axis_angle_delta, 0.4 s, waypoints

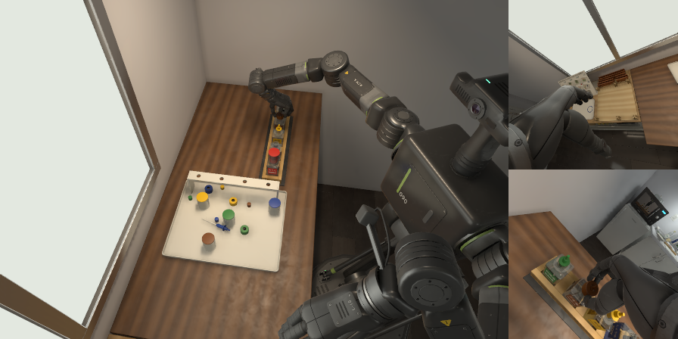R 197 -689 127, 0 0 -100, -99 17 0, 27, tips 14 24 124, 24 65 125, 6 66 125, -10 42 56, -22 42 51. L 479 234 560, 0 0 -100, -100 0 0, 96, tips 15 12 123, 21 -106 124, 4 -106 125, -13 -107 122, -28 -104 102. Base. Camera 618 339 1154, -17 -59 -79, -96 28 0

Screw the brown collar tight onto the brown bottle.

right position: 0.0 0.0 -0.1; rotation: 0.01 0.00 1.00 20.5; gripper: 3.8; thumb: 0.1 -0.6 0.0; index: 0.0 0.8 0.0; middle: 0.0 0.7 0.0; ring: 0.0 0.0 0.1; little: 0.1 -0.1 0.1
left position: 0.0 0.0 0.0; rotation: -0.35 0.93 -0.10 0.1
base: 0.0 0.0 0.0
